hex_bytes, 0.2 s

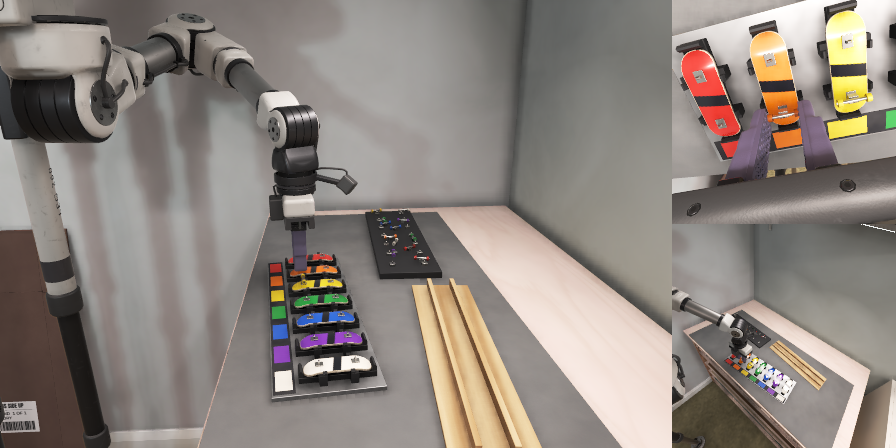R -68 324 789, 0 100 0, 14 0 -99, 24. Base. Camera 375, -1 31 95, 100 2 0

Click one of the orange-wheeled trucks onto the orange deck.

80080382F800800800FEE800800800
